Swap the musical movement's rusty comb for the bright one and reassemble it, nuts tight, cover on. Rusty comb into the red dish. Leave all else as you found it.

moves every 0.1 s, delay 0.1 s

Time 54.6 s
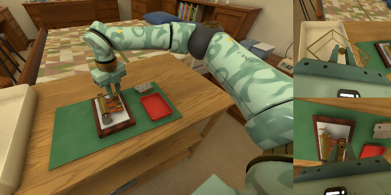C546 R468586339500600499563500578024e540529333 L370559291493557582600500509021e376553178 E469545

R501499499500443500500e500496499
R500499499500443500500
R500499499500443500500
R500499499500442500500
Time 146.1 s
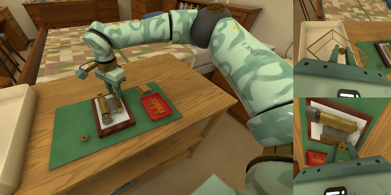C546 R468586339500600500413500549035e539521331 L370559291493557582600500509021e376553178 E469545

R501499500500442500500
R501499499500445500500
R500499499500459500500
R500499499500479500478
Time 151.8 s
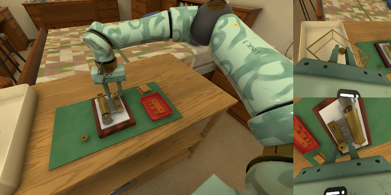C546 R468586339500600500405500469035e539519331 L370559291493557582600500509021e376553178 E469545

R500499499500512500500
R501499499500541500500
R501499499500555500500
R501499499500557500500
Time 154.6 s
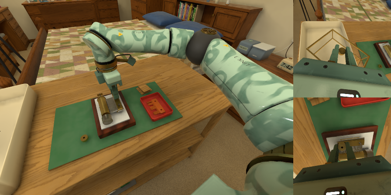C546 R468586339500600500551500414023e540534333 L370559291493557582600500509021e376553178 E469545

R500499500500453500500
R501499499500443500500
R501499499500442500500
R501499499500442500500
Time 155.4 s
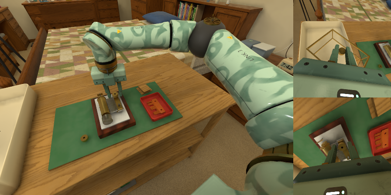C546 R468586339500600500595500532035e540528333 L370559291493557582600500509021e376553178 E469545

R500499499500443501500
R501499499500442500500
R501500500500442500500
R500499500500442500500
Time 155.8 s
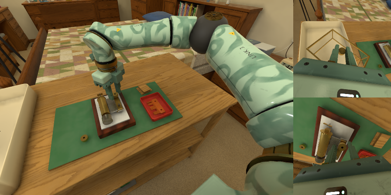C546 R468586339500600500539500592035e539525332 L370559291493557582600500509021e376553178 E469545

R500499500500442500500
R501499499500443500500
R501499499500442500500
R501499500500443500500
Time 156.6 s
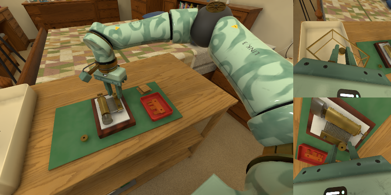C546 R468586339500600500404500530035e539520331 L370559291493557582600500509021e376553178 E469545

R501499500499445500500
R500499500500458500500
R500499499500479500478
R501499499500512500500
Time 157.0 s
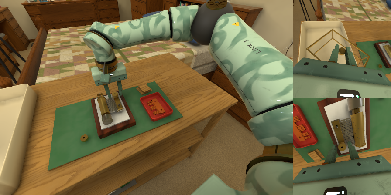C546 R468586339500600500410500457035e538519331 L370559291493557582600500509021e376553178 E469545

R501499500500541500500
R501499500500555500500
R500499500501557500500
R500499500501558500500
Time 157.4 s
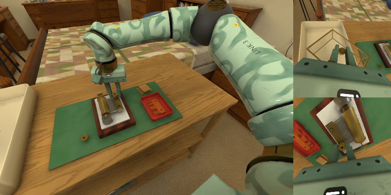C546 R468586339500600500400500498023e539520331 L370559291493557582600500509021e376553178 E469545

R500500500500558500500
R500500500500558500500
R500500500500558500500
R500500500500557500500
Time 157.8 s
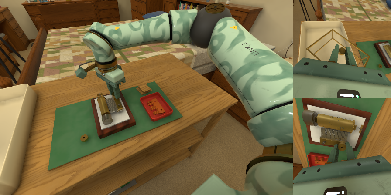C546 R468586339500600500432500573023e539521331 L370558291493557582600500509021e376553178 E469545

R500500500500557500500
R500500500500558500500
R500500500501558500500
R500500500501557500500
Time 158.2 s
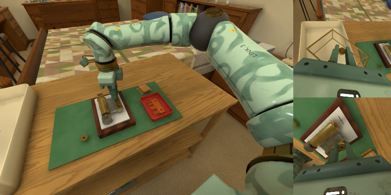C546 R468586339500600499509500600023e539523332 L370559291493557582600500509021e376553178 E469545

R500500500501557500500e502510502
R500500500500557500500
R500500500500558500500
R500500500501558500500
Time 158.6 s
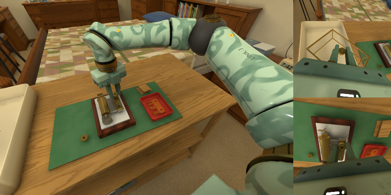C546 R468586339500600500579500561023e539527333 L370559291493557582600500509021e376553178 E469545

R500500500501557500500
R500500499501558500500
R500500499500558500500
R500500499500558501500
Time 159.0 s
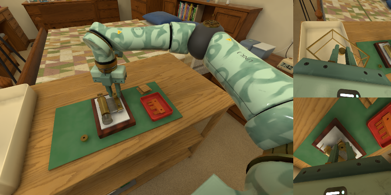C546 R468586339500600500598500482023e540530333 L370558291493557582600500509021e376553178 E469545

R500500499500554501500
R500500500500541500500
R500500500500525500500
R500500500500512500500
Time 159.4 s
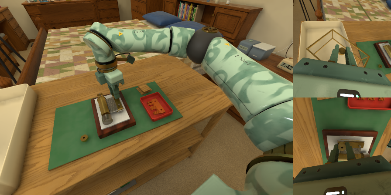C546 R468586339500600500560500420023e540533333 L370558291493557582600500509021e376553178 E469545

hold
hold
R500500499500476500512
R500500499500453500500
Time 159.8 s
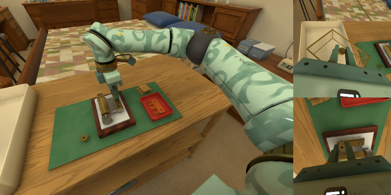C546 R468586339500600500551500414023e540534333 L370558291493557582600500509021e376553178 E469545

R500499499500443500500
R501499500500443500500
R501499500500443500500
R501499500500443500500
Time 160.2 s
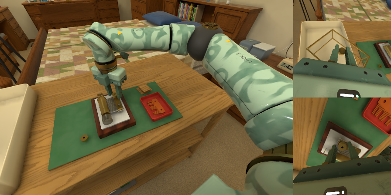C546 R468586339500600500596500471035e540530333 L370558291493557582600500509021e376553178 E469545

R500499499500442500500
R500499499500443500500
R501499499500443500500
R501499500500443500500
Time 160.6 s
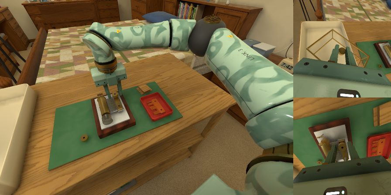C546 R468586339500600500585500552035e539527332 L370558291493557582600500509021e376553178 E469545

R501499500499442500500
R500499500499443500500
R501499500500442500500
R501499499500443500500
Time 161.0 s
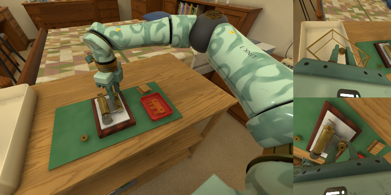C546 R468586339500600500519500598035e539524332 L370558291493557582600500509021e376553178 E469545

R501500499500442500500
R500499499500443500500
R500499500500443500500
R501499500499442500500
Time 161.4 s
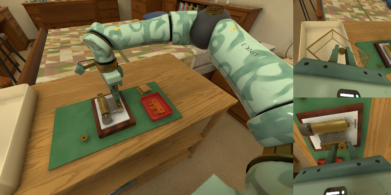C546 R468586339500600500440500580035e539522331 L370558291493557582600500509021e376553178 E469545

R501499499499442500500
R501500500500442500500
R500500499500443500500
R500499499500445500500
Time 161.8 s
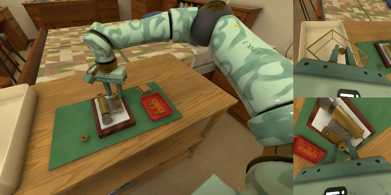C546 R468586339500600500400500509035e539520331 L370558291493557582600500509021e376553178 E469545

R500499500500460500500
R501499500500479500478
R501499499500512500500
R501499499500540500500
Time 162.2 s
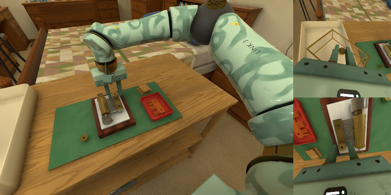C546 R468586339500600500412500453023e538519330 L370558291493557582600500509021e376553178 E469545

R501499499500555500500
R501499499500557500500
R500499499500558500500
R500499499500558500500
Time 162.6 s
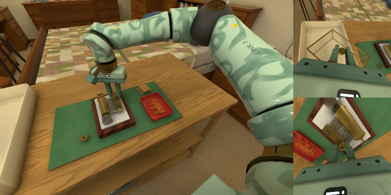C546 R468586339500600500402500519023e539520331 L370558291493557582600500509021e376553178 E469545

R500499499500558500500
R500499499500557500500
R500499499500557500500
R500499499500558500500
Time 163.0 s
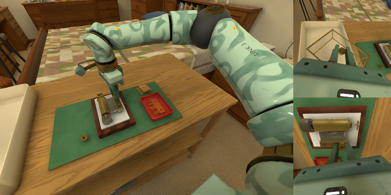C546 R468586339500600500448500585023e539522331 L370558291493557582600500509021e376553178 E469545

R500499499500558500500
R500499500501557500500
R500499500501557500500
R500499500501557500500
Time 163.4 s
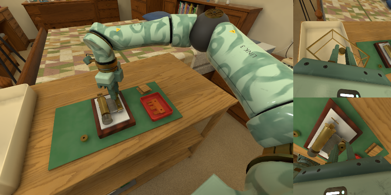C546 R468586339500600500529500596023e539524332 L370558291493557582600500509021e376553178 E469545

R500499500501557500500
R500499500500558500500
R500499500500558500500e501512502
R500499500501558500500
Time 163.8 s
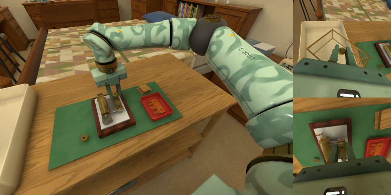C546 R468587339500600500590500543023e540527333 L370558291493557582600500509021e376553178 E469545

R500499500501558500500
R500499500500558500500
R500499500500557500500
R500499500500555500500
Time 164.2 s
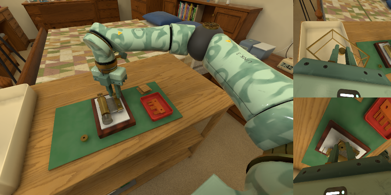C546 R468586339500600500592500461023e540531333 L370558291493557582600500509021e376553178 E469545

R500499500500541500500
R500499500500525500500
R500499500500512500500
hold
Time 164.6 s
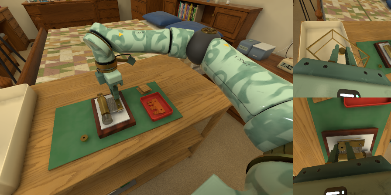C546 R468587339500600500554500416023e540534333 L370558291493557582600500509021e376553178 E469545

hold
R501499500500476500512
R501499500500453500500
R501500499500442500500
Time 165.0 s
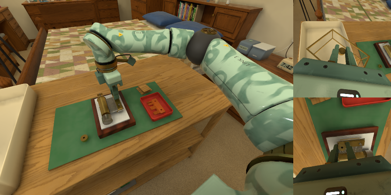C546 R468586339500600500560500420035e540534333 L370558291493557582600500509021e376553178 E469545

R500500499500442500500
R500499499500443500500
R501499499500443500500
R501499499500442500500
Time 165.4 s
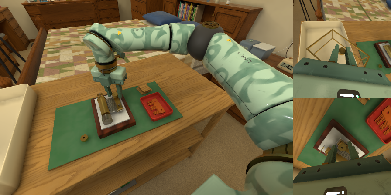C546 R468587339500600500600500491035e540530333 L370558291493557582600500509021e376553178 E469545

R501499500500442500500
R500499500500443500500
R500499499500443500500
R501499499499443500500
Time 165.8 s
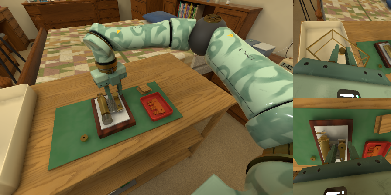C546 R468587339500600500573500568035e539526332 L370558291493557582600500509021e376553178 E469545

R501499500499443500500
R501499500500443500500
R500499500500442501500
R501500499500442500500
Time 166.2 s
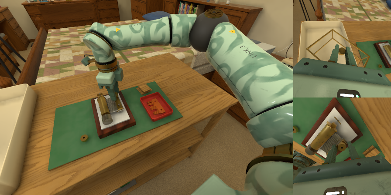C546 R468586339500600500499500600035e539523332 L370558291493557582600500509021e376553178 E469545

R501499500500442500500
R500499499500443500500
R500499499500445500500
R501499499500459500500
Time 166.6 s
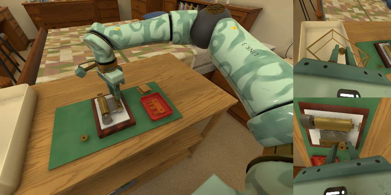C546 R468586339500600500425500566035e539521331 L370558291493557582600500509021e376553178 E469545

R501499500500478500478
R501500500500512500500
R500500500500541500500
R500500499500555500500
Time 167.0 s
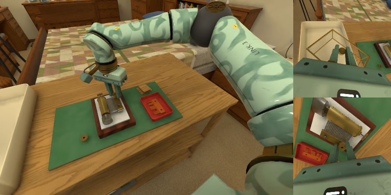C546 R468586339500600500409500541024e539521331 L370558291493557582600500509021e376553178 E469545

R500500499500557500500
R500500499500558500500
R500500499500558500500
R500500499500557500500
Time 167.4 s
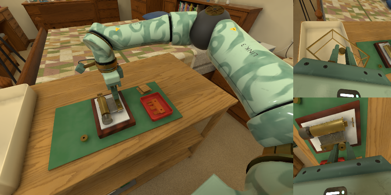C546 R468586339500600500467500594023e539522332 L370558291493557582600500509021e376553178 E469545

R500500500500557500500
R500500500500558500500
R500500500500557500500
R500500500501557500500
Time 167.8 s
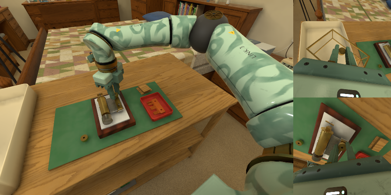C546 R468587339500600500548500588023e539525332 L370558291493557582600500509021e376553178 E469545

R500500500501558500500
R501499499500493500500
R501499499
hold
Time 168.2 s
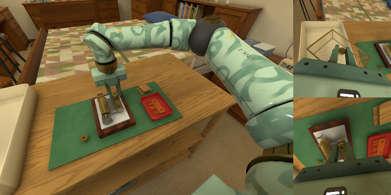C546 R468587339500600500584500554024e540526332 L370558291493557582600500509021e376553178 E469545

hold
hold
R501499499500512500500
R501499499500525500500
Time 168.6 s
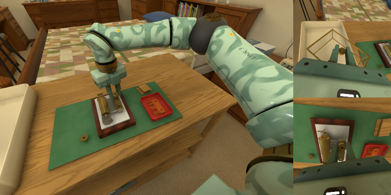C546 R468587339500600500576500565023e540526332 L370558291493557582600500509021e376553178 E469545

R500499499500531500500
R500499500500529500500
R500499500500519500500
hold
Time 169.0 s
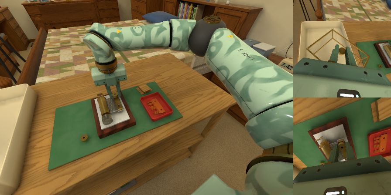C546 R468587339500600500595500530022e539527333 L370558291493557582600500509021e376553178 E469545

hold
hold
R501499500500501500516
hold
hold
